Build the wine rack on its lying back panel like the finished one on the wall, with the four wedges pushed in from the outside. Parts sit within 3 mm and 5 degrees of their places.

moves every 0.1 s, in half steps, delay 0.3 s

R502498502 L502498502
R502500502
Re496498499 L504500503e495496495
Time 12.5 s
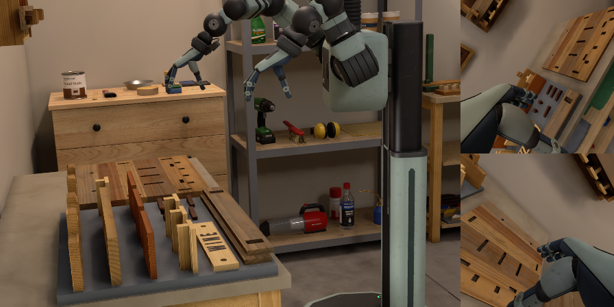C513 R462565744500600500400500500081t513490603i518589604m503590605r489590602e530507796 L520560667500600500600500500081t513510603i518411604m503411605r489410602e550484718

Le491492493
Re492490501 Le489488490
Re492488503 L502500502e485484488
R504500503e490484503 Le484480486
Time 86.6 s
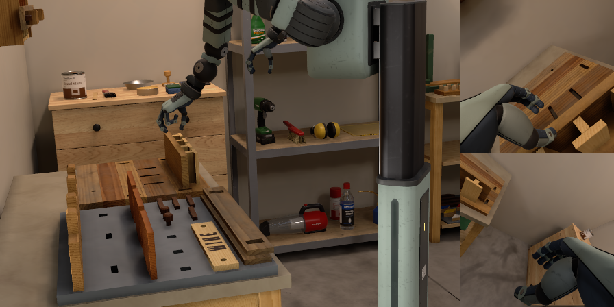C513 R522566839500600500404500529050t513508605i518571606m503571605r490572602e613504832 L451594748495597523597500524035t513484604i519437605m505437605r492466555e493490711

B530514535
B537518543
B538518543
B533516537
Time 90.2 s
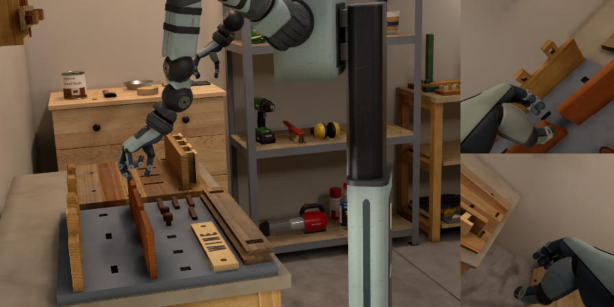C513 R476565825500600500401500512050t513508605i518571606m503571605r490572602e566504835 L442597623497600508596500530028t513481604i520440605m505440605r492466556e480481619

L522504396496502499500
L522502396496504499500
L522502396494504499500
L520502398494502499500
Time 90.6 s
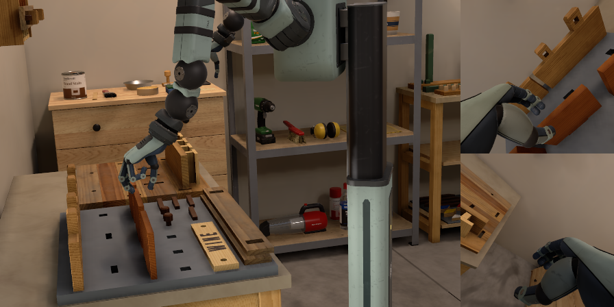C513 R476566825500600500401500512050t513508605i518571606m503571605r490572602e566503835 L447598599498600505596500527028t513481604i520440605m505440605r492466556e486484611

L520504400496502499500
L521504404496504499500
L519502416496502499500e522530471
L513500449
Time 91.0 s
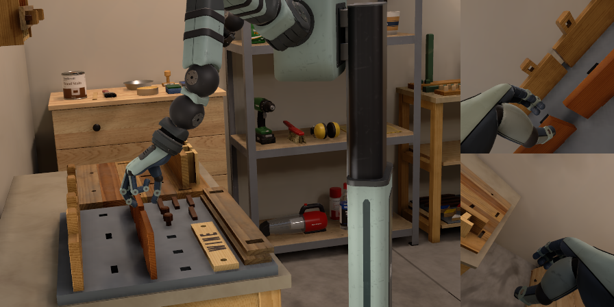C513 R476565825500600500401500512050t513508605i518571606m503571605r490572602e566503835 L451599577500600502597500524028t513481604i520440605m505440605r492466556e489490605

L504498484498500500500
hold
hold
L502498502
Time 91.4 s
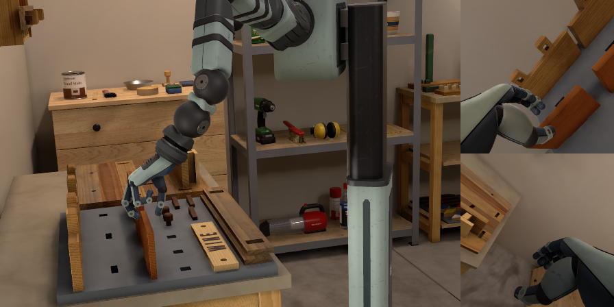C513 R476565824500600500401500512050t513508605i518571606m503571605r490572602e566503835 L454599565500600500597500523028t513481604i520440605m505440605r492466556e493494601

hold
L504500501
hold
hold
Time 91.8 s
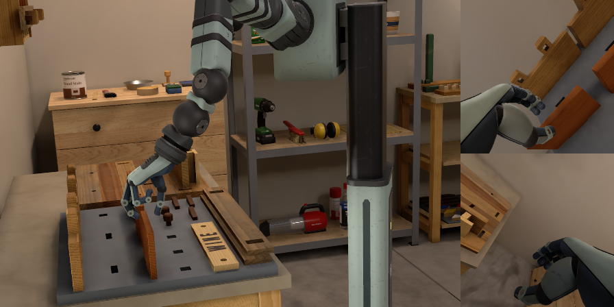C513 R476566825500600500401500512050t513508605i518571606m503571605r490572602e566503835 L454599565501600499597500523028t513481604i520440605m505440605r492466556e492494601

hold
L499516504t500499500i500501500m500501500
L497534506t501493499i500504499m500504499r500500499
L500540502500502500500t500499500i500502500m500502500r500499500
L502536500t500497500i500504500m500504500r500499500
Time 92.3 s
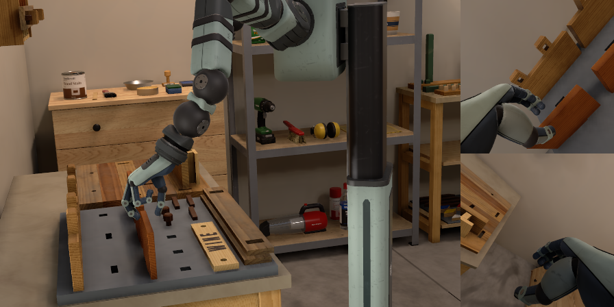C513 R476565825500600500401500512050t513508605i518571606m503571605r490572602e566503835 L454599565501600499597500523028t513481604i520440605m505440605r492466556e492494601

L502522498t500495500i500506500m500505500r500500501
Lt500494500i500505500m500505500
Lt500497500i500505500m500505500
Lt500497500i500505500m500505500
